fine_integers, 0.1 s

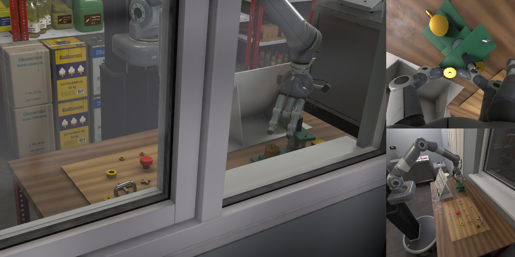R 691 186 952, 0 0 -100, 51 -86 0, 29, tips 0 -28 157, 30 123 158, 0 25 161, -30 120 161. Base. Camera 1800 -945 1641, -75 51 -43, 54 84 6
69082,18564,95173,30284,8235,41,2938,0,-2799,15744,3034,12311,15770,0,2469,16055,-3034,11970,16137,0,0,0

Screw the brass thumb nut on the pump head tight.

69091,18577,95157,29896,9548,41,2000,0,-2299,15744,3034,12449,15645,0,1969,15955,-3034,12518,15633,2,0,0
